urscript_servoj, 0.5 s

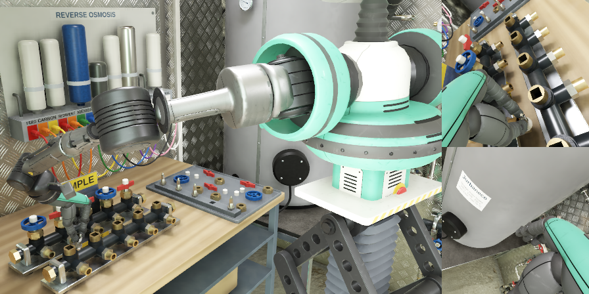R joints 66 118 -15 137 106 -94 58, 264 -355 486, -1 0 -100, 88 -48 -1, 96, tips 15 -12 123, 21 106 124, 4 106 125, -13 107 122, -28 104 102. L joints 70 79 -97 64 141 -63 -102, 398 518 73, 0 1 -100, -42 91 1, 0, tips 15 -36 125, 16 -55 126, 6 -44 71, -9 -40 63, -22 -39 57. Torso joints 335. Base. Camera -505 753 597, 77 -56 -32, -58 -81 1
servoj([1.1488, 2.0638, -0.2633, 2.3899, 1.8504, -1.6351, 1.0116]) # right
rq_move(0) # right
set_thumb([0.015, -0.012, 0.123]) # right
set_index([0.021, 0.106, 0.124]) # right
set_middle([0.004, 0.106, 0.125]) # right
set_ring([-0.013, 0.107, 0.122]) # right
set_little([-0.028, 0.104, 0.102]) # right
servoj([1.2142, 1.3782, -1.6962, 1.1157, 2.4606, -1.0976, -1.7846]) # left
rq_move(255) # left
set_thumb([0.015, -0.036, 0.125]) # left
set_index([0.016, -0.055, 0.126]) # left
set_middle([0.006, -0.044, 0.071]) # left
set_ring([-0.009, -0.040, 0.063]) # left
set_little([-0.022, -0.039, 0.057]) # left
set_torso([0.335])
set_base([0.000, 0.000, 0.0000])

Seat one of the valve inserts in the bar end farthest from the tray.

servoj([1.2394, 1.4130, -1.6728, 1.1517, 2.4358, -1.1283, -1.7518]) # left
set_thumb([0.016, -0.042, 0.123]) # left
set_index([0.018, -0.048, 0.124]) # left
set_ring([-0.010, -0.040, 0.063]) # left
set_little([-0.021, -0.040, 0.057]) # left
